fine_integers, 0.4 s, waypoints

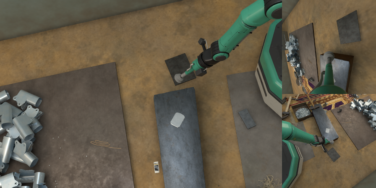R 631 -80 147, 61 -8 -79, -79 -2 -61, 40. Camera 714 606 1598, 6 -41 -91, -98 16 -14
63089,-7983,14718,-18669,18726,-7211,4000

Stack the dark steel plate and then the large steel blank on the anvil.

59747,-18280,7715,-18748,22791,-3949,4000
